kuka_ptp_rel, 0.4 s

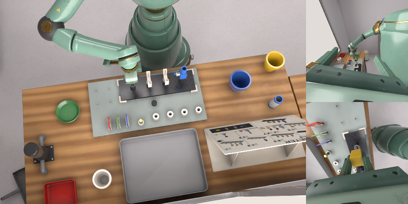R joints 27 68 -40 121 99 -106 10, 344 -346 165, 0 0 -100, -92 40 1, 29. L joints 51 41 -25 109 -69 86 -97, 381 103 523, -26 -96 -7, -87 26 -42, 110. Torso joints 413. Base. Camera 794 -536 1367, -25 17 -96, 54 84 1

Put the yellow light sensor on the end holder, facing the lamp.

R: PTP_REL {A1 -2.25, A2 -1.73, A3 -0.61, A4 -2.24, A5 -4.24, A6 2.81, A7 -2.30}
R: GRIP(19.3)
